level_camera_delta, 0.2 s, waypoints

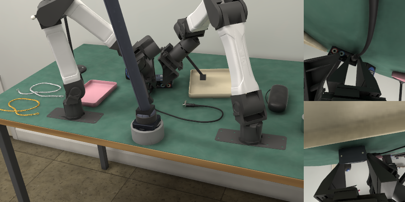R 6 607 1302, -74 67 10, -11 2 -99, 62. L -51 617 1257, 25 68 69, -97 21 14, 22. Camera 1415, -4 47 88, 100 8 0

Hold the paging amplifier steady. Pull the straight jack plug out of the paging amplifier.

R500500500500499500490 L499501500500500502480
